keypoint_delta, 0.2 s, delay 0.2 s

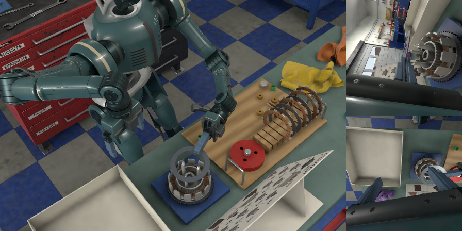R -182 846 673, 0 100 0, 59 0 81, 110. L 24 1012 750, -50 16 -85, 9 99 14, 1. Base. Camera 2032, -4 74 67, 100 6 0

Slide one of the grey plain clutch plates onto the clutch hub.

R500500500 L496506497500491499501500500 B500500500
